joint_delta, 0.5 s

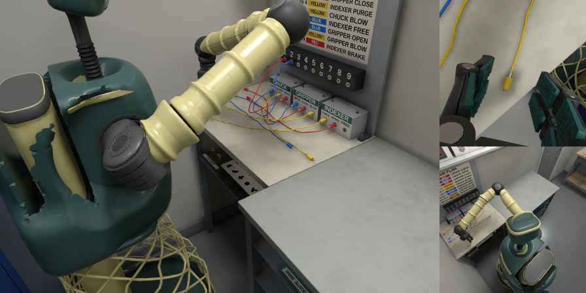R joints 117 1 74 108 -67 -69 -19, 500 255 961, 0 -1 -100, -88 -47 0, 58. Torso joints 579. Base. Camera -24 -911 1585, 35 75 -56, 88 -47 -9

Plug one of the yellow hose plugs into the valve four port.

R496485497497491511514500 T499 B500500500
